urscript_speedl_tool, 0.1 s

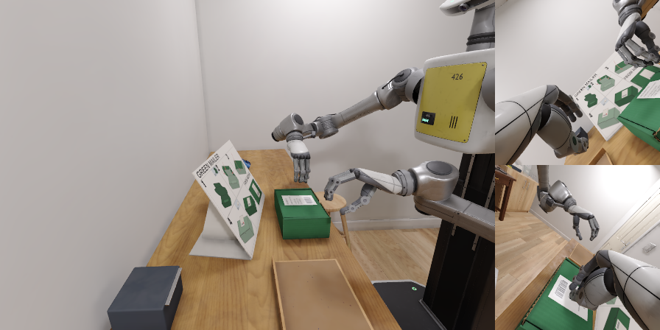R 194 326 824, -1 99 -17, 1 -17 -99, 0, tips 18 45 134, 25 59 136, 6 57 135, -11 59 131. L 228 297 568, -71 71 -1, 69 69 -24, 40, tips 14 -23 134, 25 -79 135, 6 -78 136, -11 -79 131. Base. Camera 468, -1 31 95, 100 4 0

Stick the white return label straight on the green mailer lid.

speedl(in_tool([-0.059, -0.234, -0.160, 0.00, 0.00, 0.00]), a=5) # right
rq_move(247) # right
set_thumb([-0.006, -0.011, 0.005]) # right
set_index([0.000, 0.000, 0.000]) # right
set_middle([0.000, 0.000, 0.000]) # right
set_ring([0.000, 0.000, 0.000]) # right
speedl(in_tool([0.003, 0.000, -0.003, 0.00, 0.00, 0.00]), a=5) # left
rq_move(157) # left
set_thumb([0.000, 0.000, 0.000]) # left
set_index([0.000, 0.000, 0.000]) # left
set_middle([0.000, 0.000, 0.000]) # left
set_ring([0.000, 0.000, 0.000]) # left
set_base([0.000, 0.000, 0.00])
